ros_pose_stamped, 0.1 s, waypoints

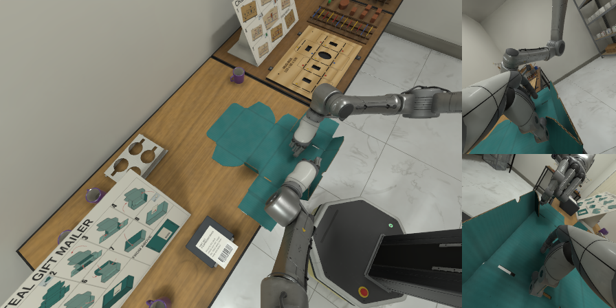R 547 -64 737, 1 1 -100, 1 100 1, 29, tips 15 19 123, 16 83 124, 7 47 80, -11 44 72. L 473 43 809, -5 -49 -87, -1 87 -49, 29, tips 14 -19 123, 16 -83 123, 7 -47 80, -10 -44 71. Base. Camera 528 393 1548, 27 -31 -91, -81 -58 -4
right_pose: {position: {x: 0.5466, y: -0.0636, z: 0.7370}, orientation: {x: 0.004, y: 1.000, z: 0.003, w: 0.003}}
right_gripper: {position: 0.0294}
right_thumb: {thumb_x: 0.0145, thumb_y: 0.0194, thumb_z: 0.1225}
right_index: {index_x: 0.0163, index_y: 0.0826, index_z: 0.1236}
right_middle: {middle_x: 0.0066, middle_y: 0.0473, middle_z: 0.0801}
right_ring: {ring_x: -0.0106, ring_y: 0.0436, ring_z: 0.0715}
left_pose: {position: {x: 0.4732, y: 0.0431, z: 0.8091}, orientation: {x: 0.001, y: -0.967, z: 0.254, w: 0.026}}
left_gripper: {position: 0.0294}
left_thumb: {thumb_x: 0.0145, thumb_y: -0.0192, thumb_z: 0.1226}
left_index: {index_x: 0.0163, index_y: -0.0827, index_z: 0.1235}
left_middle: {middle_x: 0.0067, middle_y: -0.0469, middle_z: 0.0800}
left_ring: {ring_x: -0.0104, ring_y: -0.0439, ring_z: 0.0714}
base: {forward: 0.0000, left: 0.0000, turn_left: 0.000}

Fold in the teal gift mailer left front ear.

right_pose: {position: {x: 0.5466, y: -0.0636, z: 0.7470}, orientation: {x: 0.009, y: 1.000, z: 0.001, w: 0.002}}
right_gripper: {position: 0.0363}
right_thumb: {thumb_x: 0.0135, thumb_y: 0.0160, thumb_z: 0.1251}
right_index: {index_x: 0.0154, index_y: 0.0884, index_z: 0.1261}
right_middle: {middle_x: 0.0063, middle_y: 0.0473, middle_z: 0.0802}
right_ring: {ring_x: -0.0106, ring_y: 0.0436, ring_z: 0.0705}
left_pose: {position: {x: 0.4732, y: 0.0431, z: 0.8391}, orientation: {x: 0.001, y: -0.967, z: 0.254, w: 0.027}}
left_thumb: {thumb_x: 0.0142, thumb_y: -0.0191, thumb_z: 0.1221}
left_index: {index_x: 0.0161, index_y: -0.0827, index_z: 0.1234}
left_middle: {middle_x: 0.0060, middle_y: -0.0469, middle_z: 0.0801}
left_ring: {ring_x: -0.0104, ring_y: -0.0441, ring_z: 0.0715}
base: {forward: -0.0005, left: -0.0005, turn_left: 0.000}
